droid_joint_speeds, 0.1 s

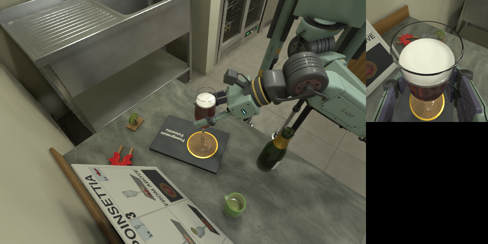R joints -50 82 59 116 82 69 1, 710 -189 1035, 30 -73 -61, -92 -38 0, 53. Torso joints 608. Base. Camera 1008 -44 1434, -49 -35 -80, -53 85 -4

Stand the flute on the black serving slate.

[0.00, 0.00, 0.00, 0.00, 0.00, 0.00, 0.00, 0.35, 0.000, 0.000, 0.000, 0.00]
